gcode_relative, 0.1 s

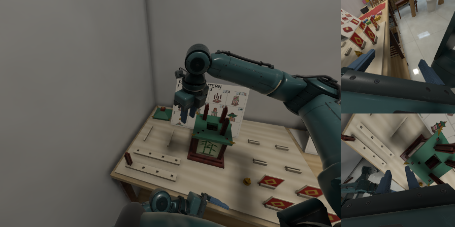R 439 -176 297, 10 -1 -99, 43 -90 5, 35. L 163 -195 58, -44 -81 -39, -60 58 -55, 110. Base. Camera 113 -22 590, 76 -20 -62, -26 -97 0

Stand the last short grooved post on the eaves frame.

T1 G91 G1 X3.2 Y18.9 Z-10.4 A0.2 B-0.6 C-4.1 S34.6
